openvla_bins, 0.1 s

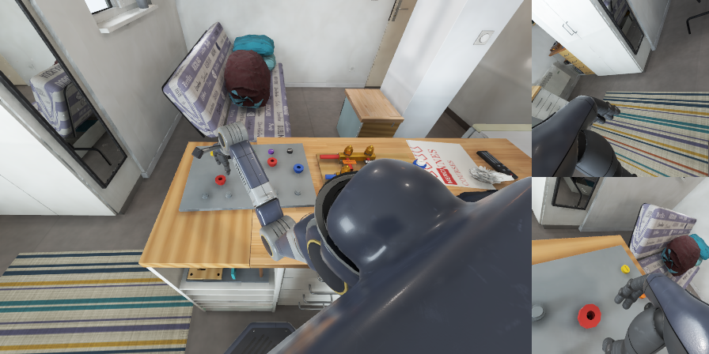R -158 -41 768, 1 67 74, -51 -64 58, 50, tips 15 14 124, 24 80 126, 6 80 125, -10 41 66, -21 39 60. L -508 350 335, 0 67 74, 71 53 -47, 96, tips 15 12 123, 21 -106 124, 4 -106 125, -13 -107 122, -28 -104 102. Base. Head -45 48. Camera 1549, 0 -67 -74

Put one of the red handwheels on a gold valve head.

122 132 130 128 127 127 134 128 128 128 128 128 128 128 128 128 128 128 128 128 128 128 128 128 128 128 128 128 255 128 128 128 128 128 128 128 128 128 128 128 128 128 128 128 128 128 128 128 128
